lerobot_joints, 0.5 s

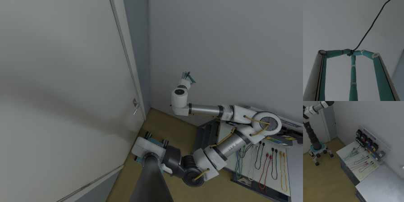R joints 119 31 -98 139 48 -96 17, 571 -11 1360, 91 0 -41, 0 100 0, 4, tips 0 -17 197, 2 3 198, -4 2 200. Torso joints 439. Base. Camera 36 19 1942, 38 18 -91, 41 -91 0
{"j1.pos": 119.1, "j2.pos": 31.3, "j3.pos": -98.1, "j4.pos": 138.7, "j5.pos": 48.3, "j6.pos": -96.3, "j7.pos": 17.3, "grip.pos": 2, "thumb_x.pos": 0.0, "thumb_y.pos": -16.6, "thumb_z.pos": 196.8, "index_x.pos": 2.0, "index_y.pos": 3.0, "index_z.pos": 198.4, "middle_x.pos": -4.1, "middle_y.pos": 2.2, "middle_z.pos": 200.2, "t1.pos": 439.4, "forward.pos": 0.0, "left.pos": 0.0, "turn_left.pos": 0.0}

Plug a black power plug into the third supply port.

{"j1.pos": 119.2, "j2.pos": 31.2, "j3.pos": -98.1, "j4.pos": 138.7, "j5.pos": 48.4, "j6.pos": -96.4, "j7.pos": 17.4, "grip.pos": 32, "thumb_x.pos": 0.0, "thumb_y.pos": 14.2, "thumb_z.pos": 184.2, "index_x.pos": -37.1, "index_y.pos": -22.0, "index_z.pos": 171.4, "middle_x.pos": 39.9, "middle_y.pos": -22.8, "middle_z.pos": 170.2, "t1.pos": 439.4, "forward.pos": 0.1, "left.pos": 0.1, "turn_left.pos": 0.0}
